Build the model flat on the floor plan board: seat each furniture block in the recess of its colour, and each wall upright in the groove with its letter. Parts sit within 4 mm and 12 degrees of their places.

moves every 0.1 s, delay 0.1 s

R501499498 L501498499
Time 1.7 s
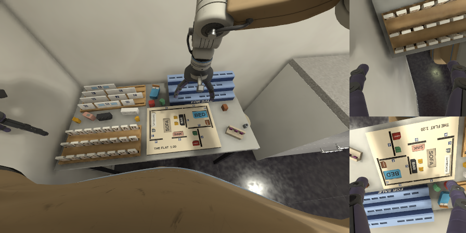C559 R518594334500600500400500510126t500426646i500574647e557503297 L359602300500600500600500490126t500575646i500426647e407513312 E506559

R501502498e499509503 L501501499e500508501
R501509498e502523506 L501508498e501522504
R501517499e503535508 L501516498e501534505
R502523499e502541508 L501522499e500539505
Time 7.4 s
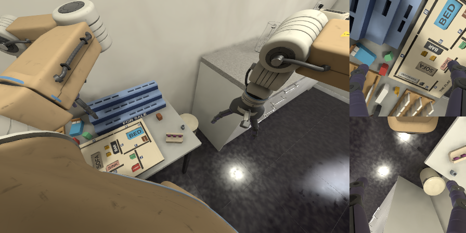C552 R553596316500600500412500548126t500426646i500574647e579517271 L394604346500600500588500452126t500575646i500426647e444523341 E528552

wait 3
L499500499501500502500
L496503500503500504500e506510501
L493505502505500507500e512519502
L490507503506501511500e516528500
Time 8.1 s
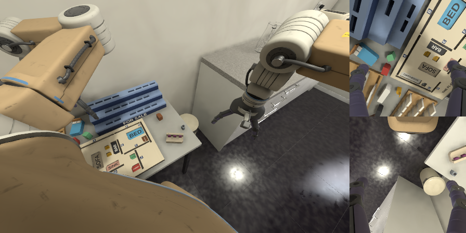C552 R553596316500600500412500548126t500426646i500574647e579517271 L392606347494600503588507452126t500575646i500426647e447527342 E529552

L487509503508502514500e520534499
L484509504510504516500e523542496
L484506505511506518500e523548492
L485504506513509520500e524554486
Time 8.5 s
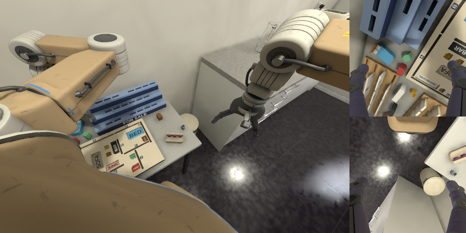C552 R553596316500600500412500548126t500426646i500574647e579517271 L386609350476596515582529451126t500575646i500426647e453538341 E529552

L488502506514513521500e524559480
L494498506514517522500e521562471
L502495506514521521500e520563464
L512494505514524519500e516562456
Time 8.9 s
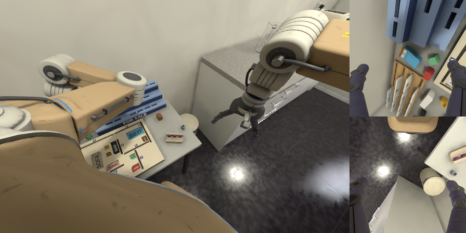C552 R553596316500600500412500548126t500426646i500574647e579517271 L381610354454579540557561445126t500575646i500426647e462562333 E529552

L519490506514526517500e511557451
L524481518515525513500e501550449
L531477532514523505500e490544454
L542484537510522497500e484537459
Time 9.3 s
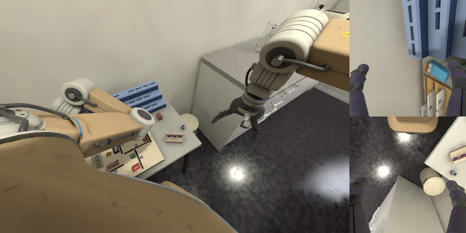C552 R553596316500600500412500548126t500426646i500574647e579517271 L390604362459558570521581445126t500575646i500426647e466586314 E529552

L552496530505521492500e483529463
L559506519501521490500e484524465
L558513508497519489500e486519469
L553516500494516489500e488514474
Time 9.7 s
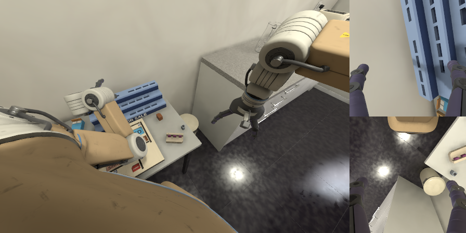C552 R553596317500600499412500548126t500426646i500574647e579517271 L413605373488558581514581444126t500575646i500426647e459599297 E529552

L543516495493512491500e490508481
L532514493494508493500e493505487
L520508494496505495500
L509502497
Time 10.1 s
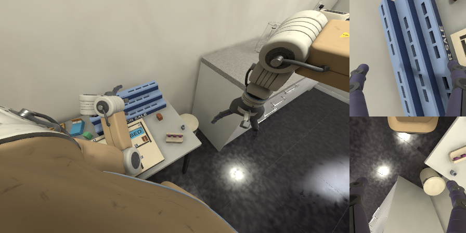C552 R553596317500600500412500548126t500426646i500574647e579517271 L430613372507566575514574434126t500575646i500426647e455604287 E529552

hold
L500498499
hold
hold
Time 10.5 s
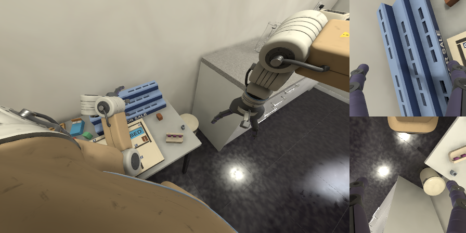C552 R553596317500600500412500548126t500426646i500574647e579517271 L431614371509566574514573433126t500575646i500426647e455605286 E529552

L501496500501501501500
L504489506502503503500
L508478515505507506500
L513466523508511510500
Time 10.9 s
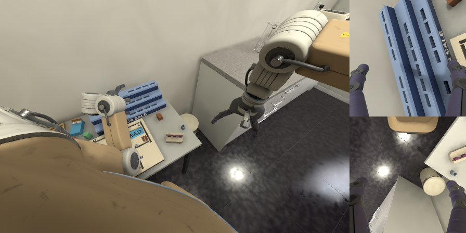C552 R553596317500600500412500548126t500426646i500574647e579517271 L433610375510564576507576435126t500575646i500426647e453604288 E529552

L521454529511515515500
L530445531513519519500
L538438529514521524500
L547437524515523529500
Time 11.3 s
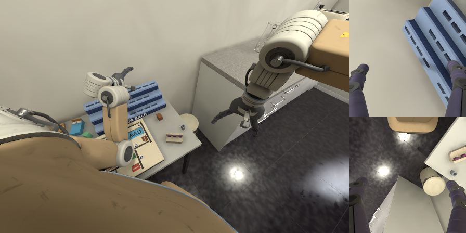C552 R553596317500600500412500548126t500426646i500574647e579517271 L443592387514555582476582448126t500575646i500426647e447603295 E529552

L553444515516525532500
L559453507515526536500e483481531
L558469499514525539500e478479529
L552488492512524542500e474476526
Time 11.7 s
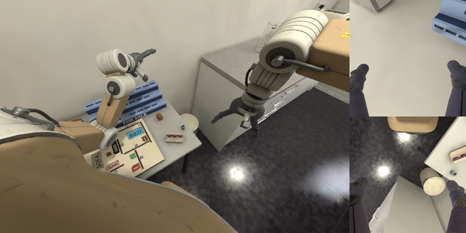C552 R553596316500600500412500548126t500426646i500574647e579517271 L465572394517547587425563481126t500575646i500426647e430596309 E529552

L540507488509521543500e474476520
L525524486507519543500e472475515
L508538486504516542500e471476510
L491545487502513540500e472477506
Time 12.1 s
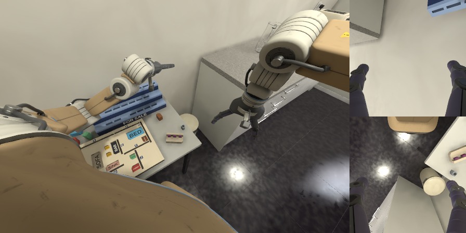C552 R553596316500600500412500548126t500426646i500574647e579517271 L478578390512546588401506510126t500575646i500426647e415583321 E529552

L476546489500510538500e473478502
L466543490498507534500
L462537491497504528500
L464530492497502523500
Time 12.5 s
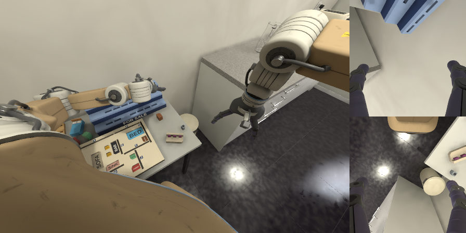C552 R553596316500600500412500548126t500426646i500574647e579517271 L465597387497549587414454522126t500575646i500426647e402571323 E529552

L470521494498501517500
L479513495498500511500
L489505497499500505500
hold
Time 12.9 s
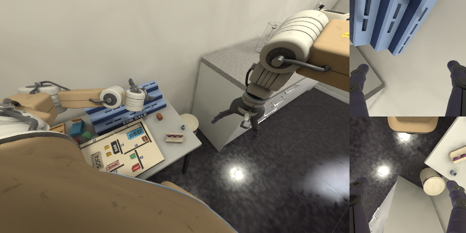C552 R553596316500600500412500548126t500426646i500574647e579517271 L453606385487549586427437525126t500575646i500426647e396564322 E529552

hold
hold
hold
hold
L501497497
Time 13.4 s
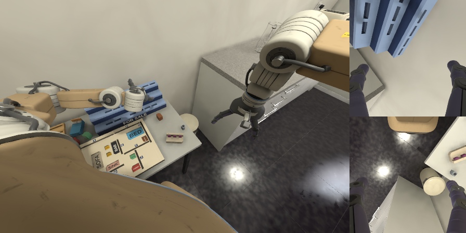C552 R553596316500600500412500548126t500426646i500574647e579517271 L453606385487549586427437525126t500575646i500426647e396564322 E529552

hold
hold
hold
L502498499
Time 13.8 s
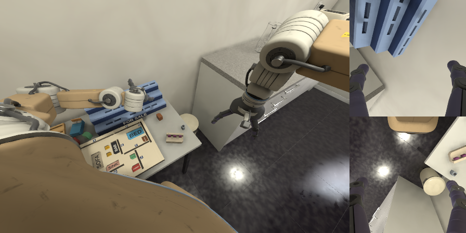C552 R553596316500600500412500548126t500426646i500574647e579517271 L453605384487549586426437525126t500575646i500426647e396564322 E529552

L511500499499503499500
L527504498498509497500
L548509495497516494500
L570512489495522491500
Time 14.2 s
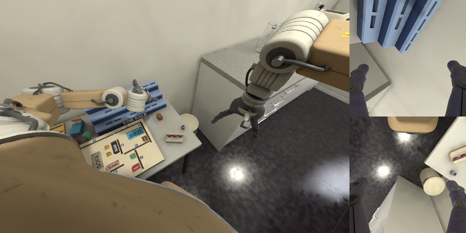C552 R553596316500600500412500548126t500426646i500574647e579517271 L462607384496551586427440533126t500575646i500426647e398566323 E529552

L586514480492528490500e531501518
L597517466488534491500e538495523
L596519451484538494500e542488524
L583521438480539499500e544480524
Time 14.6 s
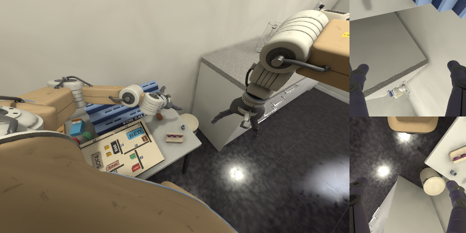C552 R553596316500600500412500548126t500426646i500574647e579517271 L505616371543562566447458574126t500574646i500426647e415564333 E529552

L563522431478538506500e547472523
L534523434478533514500e548465519
L507521445479527521500e547458515
L483516461481520527500e544454510
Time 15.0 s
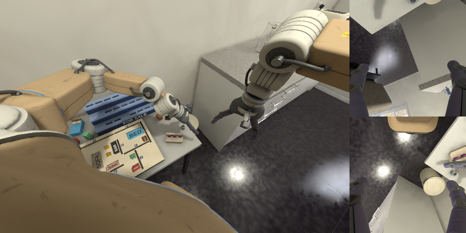C552 R553596316500600500412500548126t500426646i500574647e579517271 L523625346554580525489478597126t500574646i500426647e430555340 E529552

L466509477485512530500e540453505
L458499492490504530500e535458500
Re498501501 L458492501494499527500e530464497
L465488505497497522500e524471495
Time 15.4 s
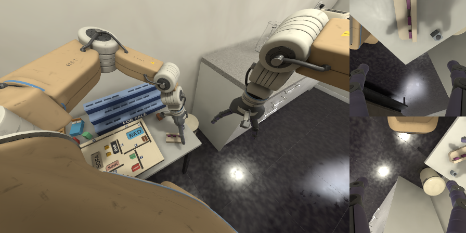C552 R553596316500600500412500548126t500426646i500574647e579517271 L508629338519598502508497600126t500574646i500426647e446536342 E529552

L475489504498497516500e517481496
L487492502499497509500e511490497
L495496500
hold
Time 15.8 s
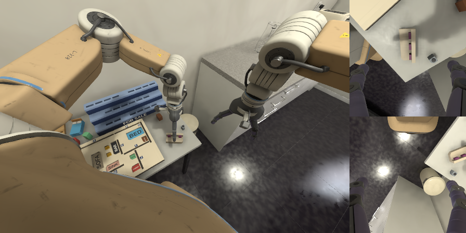C552 R553596316500600500412500548126t500426646i500574647e579517271 L498626339501600500504500600126t500574646i500426647e452527341 E529552

hold
hold
R504498494 L500502498t500491500i500510500
R508498488e513496495 L499507498t500488500i500512500
R514499479e524490489 L500514498t500489500i500511500
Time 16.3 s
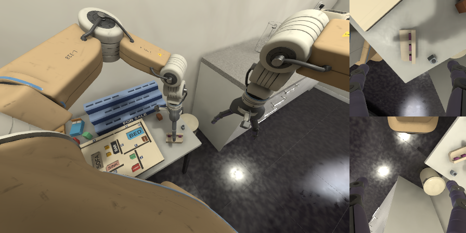C552 R554596316500600500412500548126t500426646i500574647e580517271 L498626339500600500504500600126t500573646i500428647e452527341 E529552

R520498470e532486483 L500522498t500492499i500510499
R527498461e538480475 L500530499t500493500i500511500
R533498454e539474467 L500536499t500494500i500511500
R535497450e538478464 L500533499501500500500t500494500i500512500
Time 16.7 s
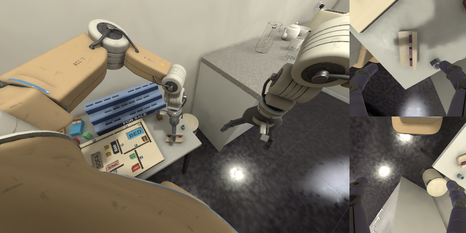C552 R562595304500600500412500548126t500426646i500574647e593510263 L498636339500600499504501600099t500559646i500443647e454534341 E529552

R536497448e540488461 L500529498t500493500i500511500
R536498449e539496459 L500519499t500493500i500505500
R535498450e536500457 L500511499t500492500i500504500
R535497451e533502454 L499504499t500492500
